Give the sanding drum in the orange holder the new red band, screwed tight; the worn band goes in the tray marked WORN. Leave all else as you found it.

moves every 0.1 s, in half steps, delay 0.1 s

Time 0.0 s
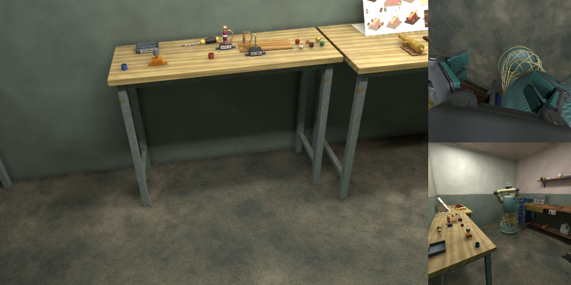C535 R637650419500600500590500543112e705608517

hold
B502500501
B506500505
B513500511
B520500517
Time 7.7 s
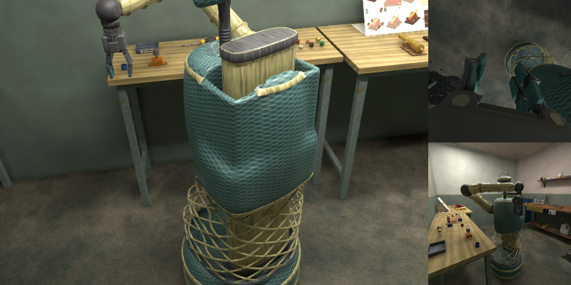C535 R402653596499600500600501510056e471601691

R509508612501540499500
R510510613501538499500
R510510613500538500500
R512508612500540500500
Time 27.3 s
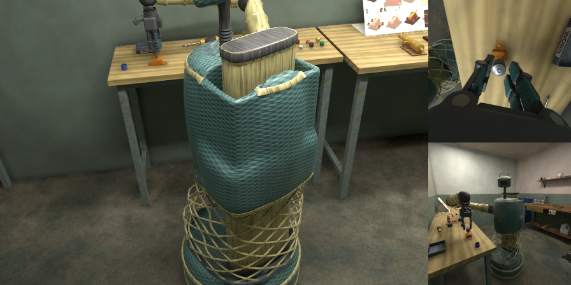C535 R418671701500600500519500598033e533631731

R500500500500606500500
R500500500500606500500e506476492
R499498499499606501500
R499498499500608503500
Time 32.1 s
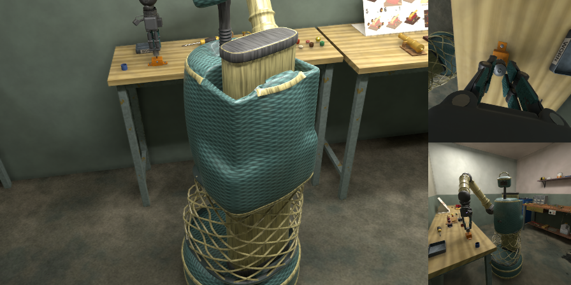C535 R418671700500600500497500600024e527565684

R500500497500408500500
R500500497500394500500
R500500497500388500500
R500500497500388500500
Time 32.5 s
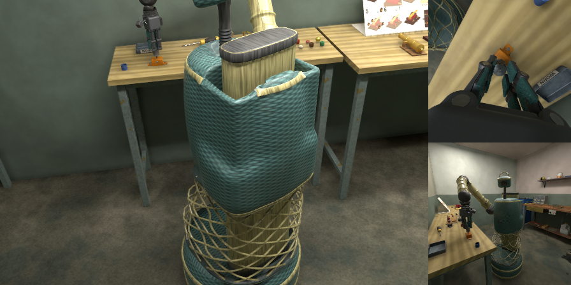C535 R418671701500600500439500580024e531573695

R500500497501386499500
R500500497501386499500
R500500497500388500500
R500500497500388500500
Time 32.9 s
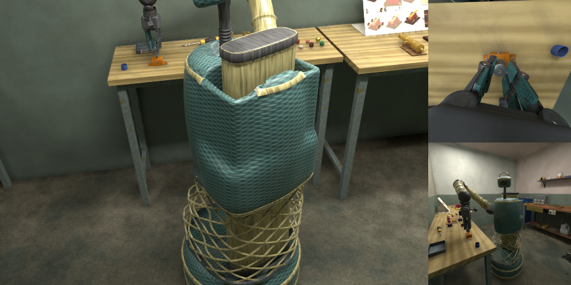C535 R418671701500600500400500508024e534584706

R500502497500386500500
R500502497500386500500
R500502497501388501500
R500502497501388501500
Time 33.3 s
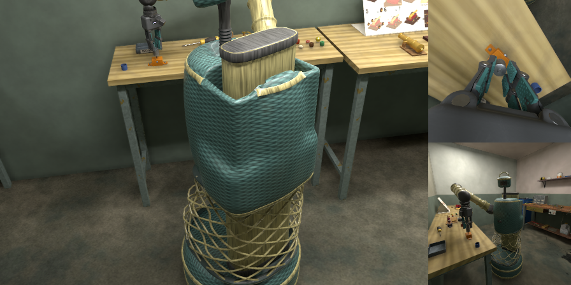C535 R418671701500600500427500432024e536595714

R500502497500388500500e501550530
R500502497501390501500
R500502497501392501500
R500502497500392500500
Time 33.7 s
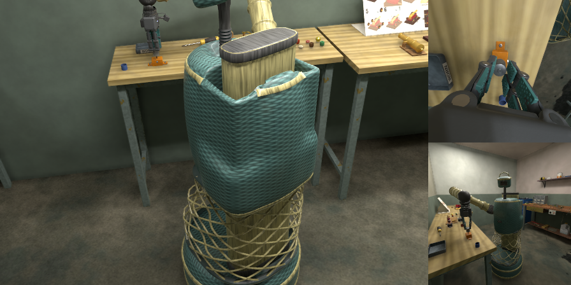C535 R418670701500600500500500400024e536604720

R500502497501392501500
R500502497501392501500e498542521
R500502497500392500500
R500500497501392501500
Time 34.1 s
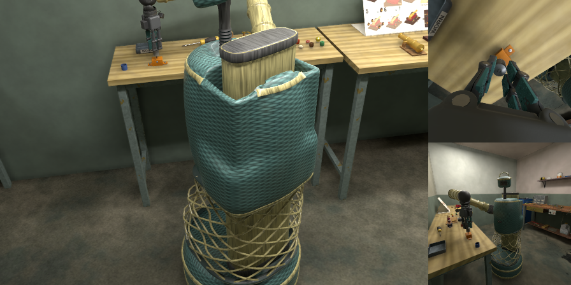C535 R418670701500600500571500430024e536612724

R500500497501392501500
R501500499500392500500
R501500499500392500500e498538516
R501500499501392501500
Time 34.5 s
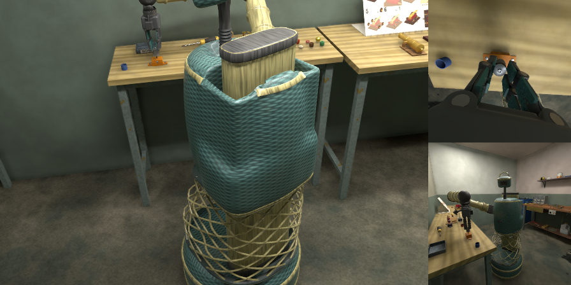C535 R418670701500600500600500501024e535619727

R501500499499392501500
R501500499500392500500
R501500499500392500500e494534511
R501500499500394500500
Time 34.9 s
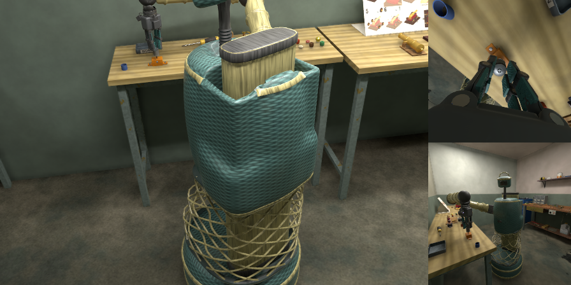C535 R418670701500600500569500573024e534626730

R501500499500398500500
R501500499500406500500
R501500499500426500500
R501500499500460500500
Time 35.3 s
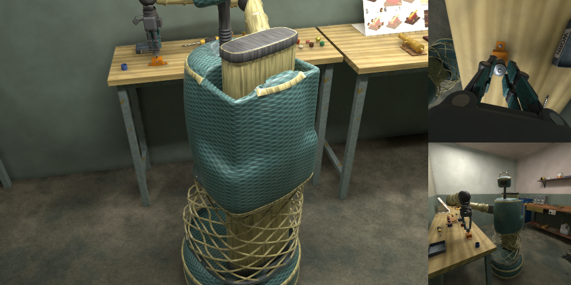C535 R418670701500600500509500600024e533632732

R501500499500486500500
hold
hold
R501500499500502500510
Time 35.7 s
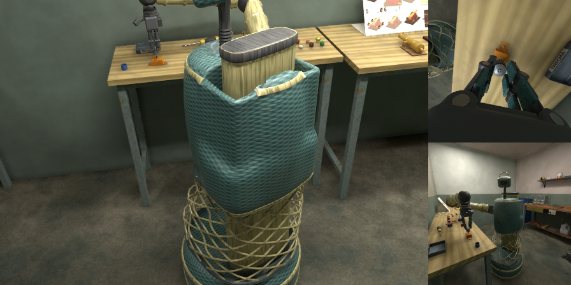C535 R418670701500600500482500598024e532633732

R501500499500502500509
R500500500
hold
R499500499500508500500e499506501
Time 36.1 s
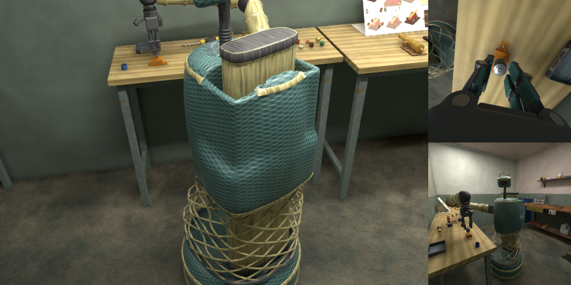C535 R418670701500600500483500599033e533633732

R500500500500536500500
R500500500500566500500
R499498499500588500500
R500500497499600501500
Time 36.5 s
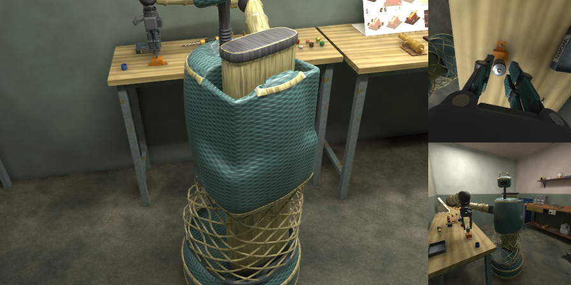C535 R418670701500600500509500600033e533632732

R500500500499606501500e507476493
R500498500500608500500
R500500500500606500500
R499498499500606500500
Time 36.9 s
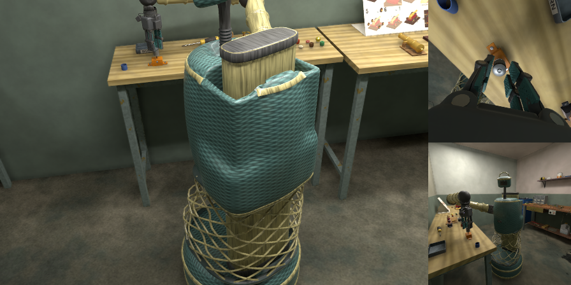C535 R418670701500600500576500565033e534626730

R500498500499606501500
R499500499499606501500e504474490
R501500499500608500500
R500500500500608500500
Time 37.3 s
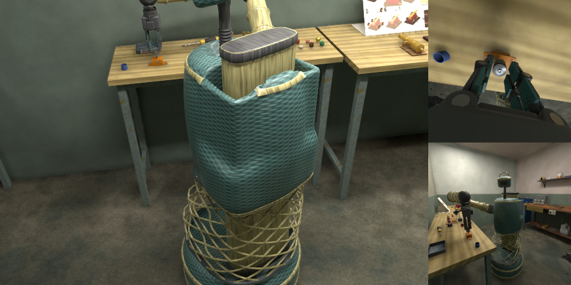C535 R418670701500600500600500492033e535619727

R499498499500606500500
R499498499500606500500
R500500500500606500500e504470484
R500500500499606501500
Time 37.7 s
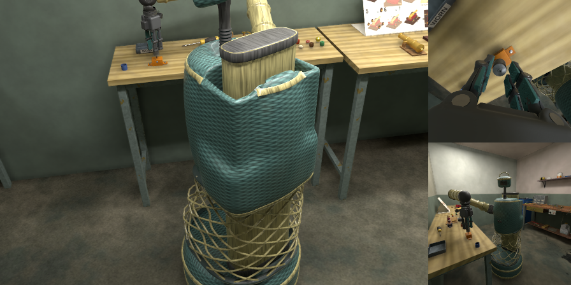C535 R418671701500600500564500423033e536611724

R500500500499606501500
R500498497500606500500
R500498497500608500500
R500498500500610500500
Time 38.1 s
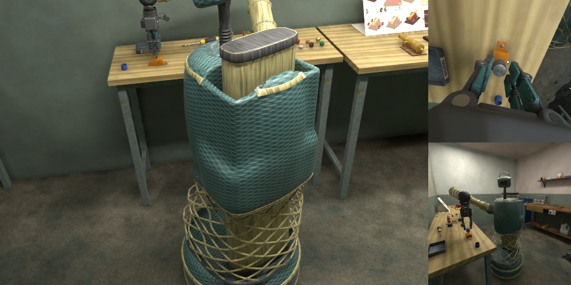C535 R418671701500600500490500400033e536603720

R501500501500610500500e499460476
R500500500500610500500
R499500499500612500500
R499498499500612500500
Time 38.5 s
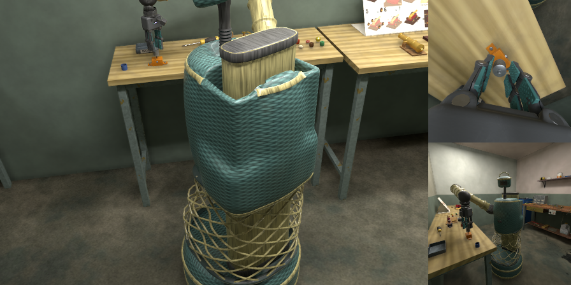C535 R418671701500600500420500440033e536594714

R499498499500612500500
R500498500500612500500
R500498500500612500500
R500498497501610501500
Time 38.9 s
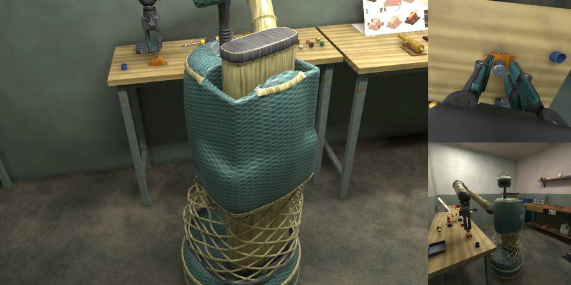C535 R418671701500600500402501519033e534583705

R500498497501610501500e486452449
R500498500500612500500
R500500500499604501500
R499500499500590500500
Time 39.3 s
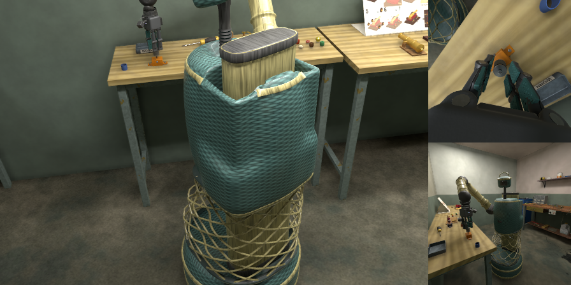C535 R418671700500600500448500585033e531572694

R500498500500564500500
R500498500500532500500
hold
hold
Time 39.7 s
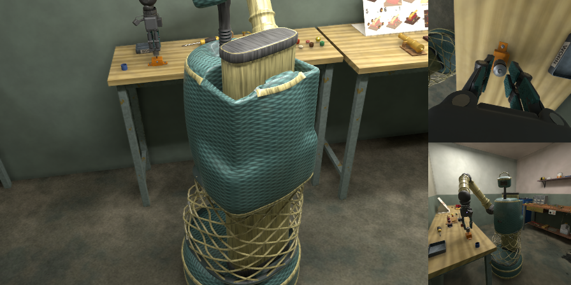C535 R417671700500600500494500600033e528566685

hold
R500500500500498500482
hold
hold
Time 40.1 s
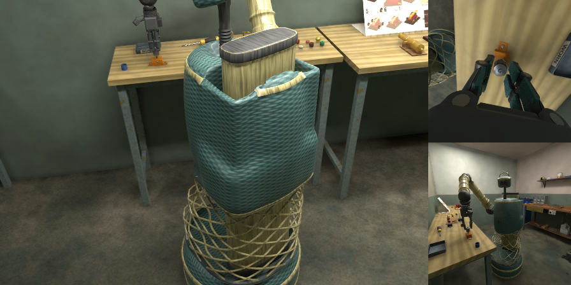C535 R418671700500600500493500600027e528566686

hold
hold
hold
R499500499500470500500
R499500499500436500500
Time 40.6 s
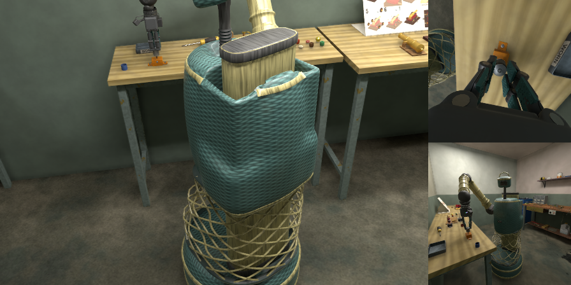C535 R418671700500600500493500600024e528566686

R499500499500410500500
R500500497501396499500
R500500497500390500500
R500500497500388500500
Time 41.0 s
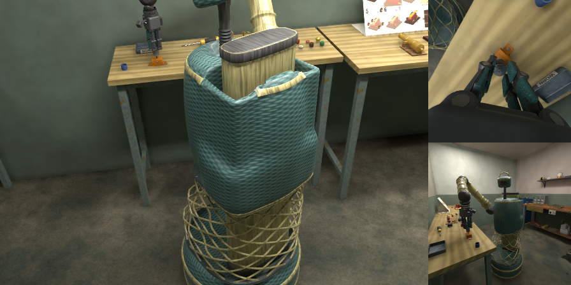C535 R418671701500600500438500578024e532574696

R500500497500386500500
R500500497500386500500
R500500497500386500500
R500500497501386499500
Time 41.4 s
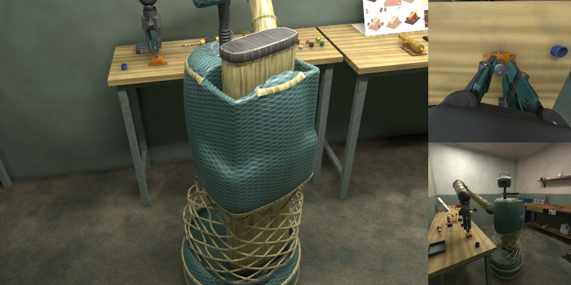C535 R418671701500600500400500507024e535585707

R500500497501386499500e507554541
R500500497500386500500
R500500497500388500500
R500500497501388499500
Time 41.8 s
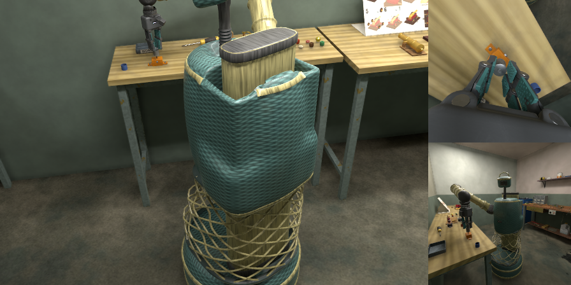C535 R418670701500600500428500431024e536596715

R500498497500388500500
R500498497500390500500
R501498499503392500500
R501498499501392501500
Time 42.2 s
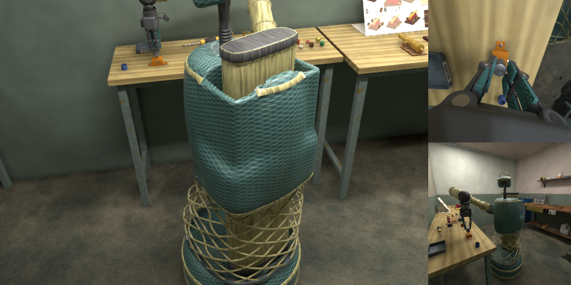C535 R418670701500600500502500400024e536605720

R501498499500392500500e498542521
R501498499501394501500
R501498499501394501500
R501498499501394501500
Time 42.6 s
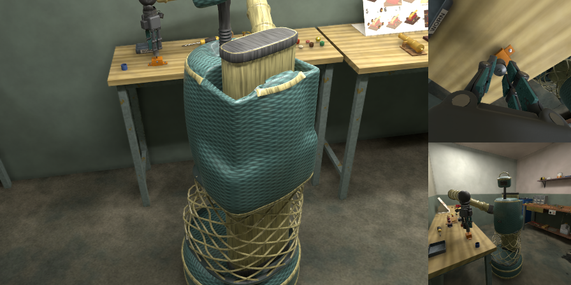C535 R418670701500600500573500431024e536613725

R501498499501394501500e497538517
R501498499501392501500
R500498500501392501500
R500498500501394501500
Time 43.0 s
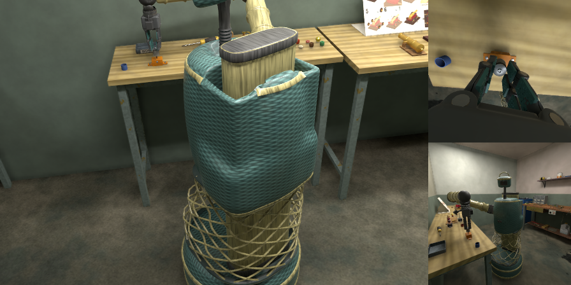C535 R418670701500600500600500504024e535621728

R500498500500394500500
R500496500500394500500e497534511
R500496500500394503500
R500496500499394501500
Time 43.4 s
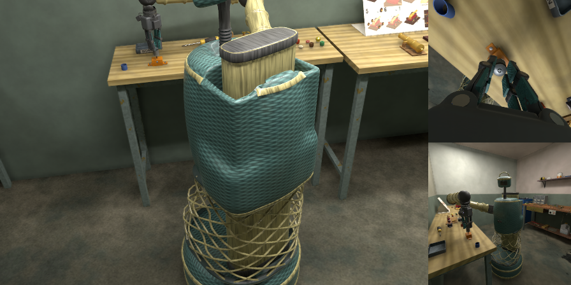C535 R418670701501600500567500574024e533627730

R500496500500396500500
R500496500500408500500
R500496500499430501500e496526507
R500496497500462500500
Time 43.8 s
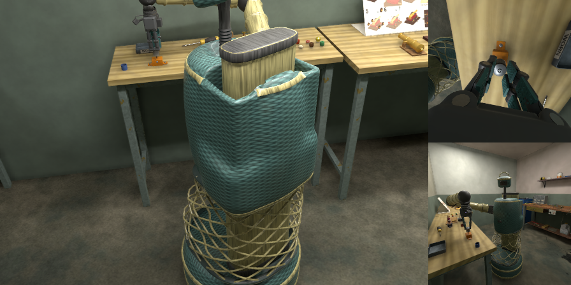C535 R418670701500600500499500600024e532632732

R499502499500488500500
hold
R500500500
R500500500500500500513
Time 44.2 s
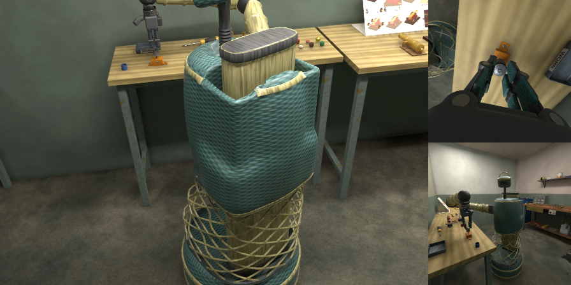C535 R418670701500600500483500598024e532635732

hold
hold
hold
R501502499
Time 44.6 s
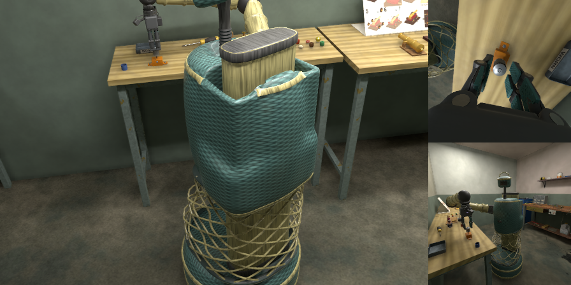C535 R418670701500600500482500598037e532635732

R501510499
R500518500
R499520499
R499514499
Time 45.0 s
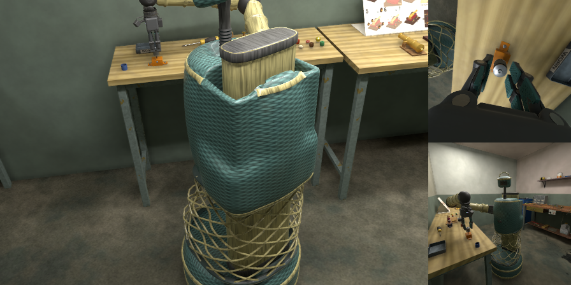C535 R418672701500600500482500598037e532636733

hold
hold
hold
hold
R500500500500500500485
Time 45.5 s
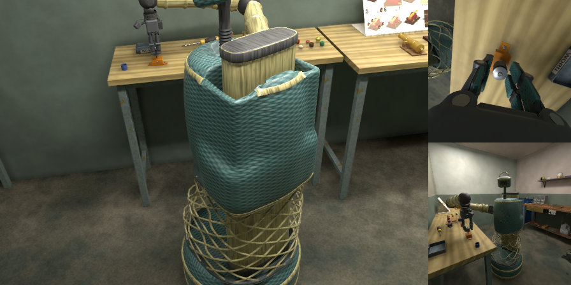C535 R418674701500600500482500598037e532636733

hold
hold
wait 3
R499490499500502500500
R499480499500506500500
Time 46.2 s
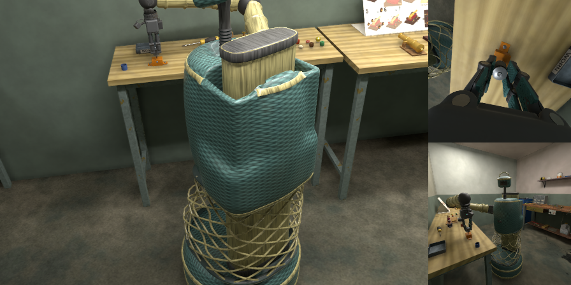C535 R418674701500600500482500598025e532636733

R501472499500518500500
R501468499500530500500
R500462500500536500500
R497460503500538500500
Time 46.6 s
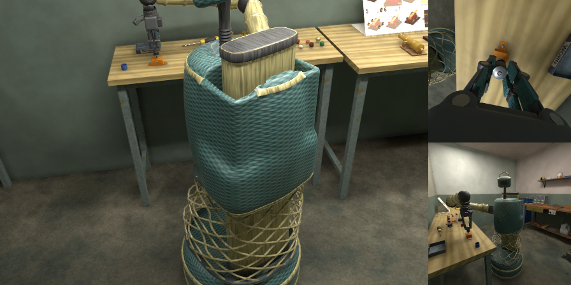C535 R418669701500600500495500600027e532633732

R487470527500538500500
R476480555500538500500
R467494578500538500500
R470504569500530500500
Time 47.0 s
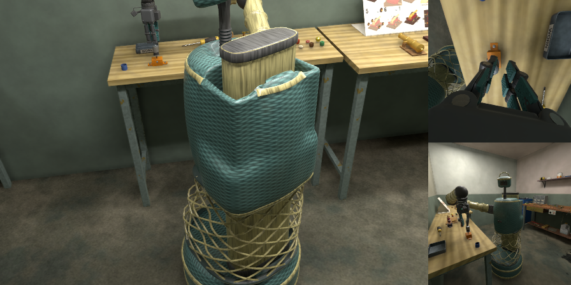C535 R415662707500600499524501597022e531628730

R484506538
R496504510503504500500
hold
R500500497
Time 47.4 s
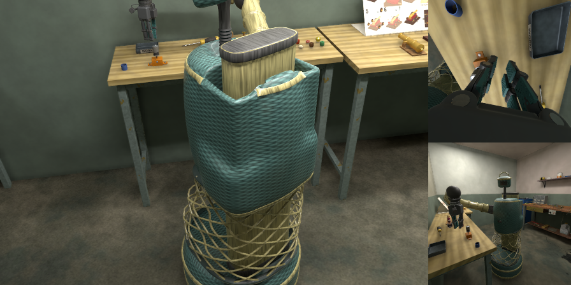C535 R411663716500600499537501593022e529628730

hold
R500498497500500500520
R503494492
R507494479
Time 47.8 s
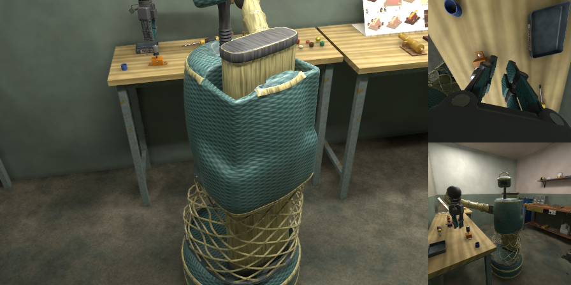C535 R411663716500600500537500593025e529628730

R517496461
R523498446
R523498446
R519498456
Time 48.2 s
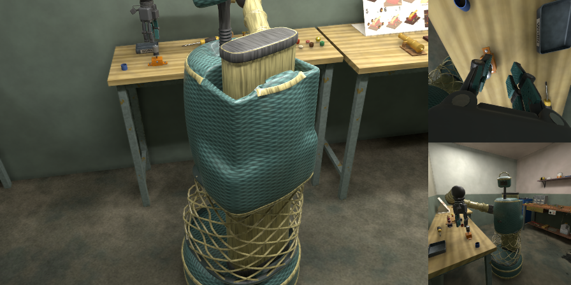C535 R415662708500600500537500593042e531626730

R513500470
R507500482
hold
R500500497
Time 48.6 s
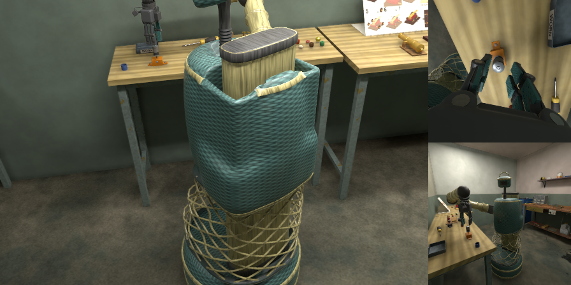C535 R418662701500600500537500593042e533625729

hold
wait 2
R499510499
R499522499
R500530500
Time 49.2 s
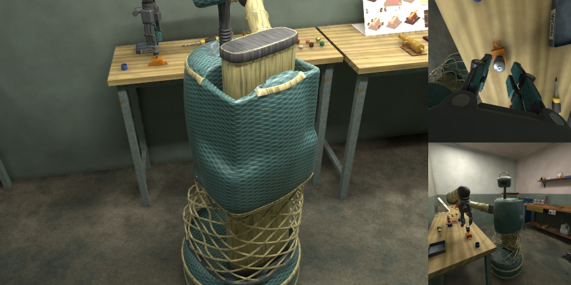C535 R418663701500600500537500593042e533626730

R500528500
R500520500
R500514500
hold
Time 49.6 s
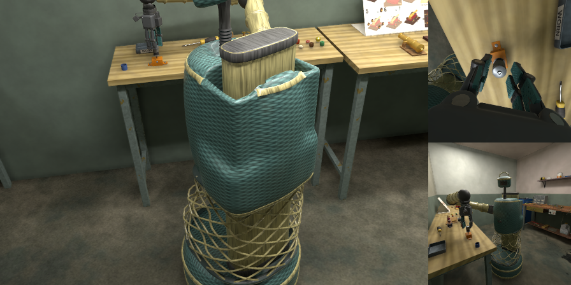C535 R418669701500600500537500593042e533628730

hold
R499500499500500500478
hold
hold
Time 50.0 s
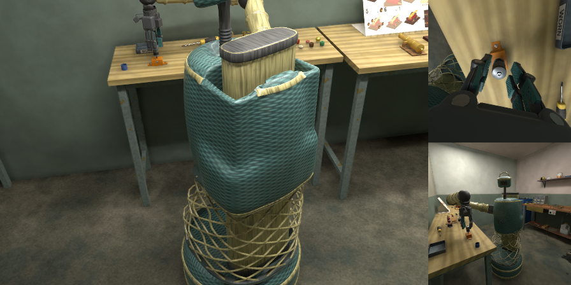C535 R418670701500600500537500593042e533628731

hold
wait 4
R503498500
hold
hold
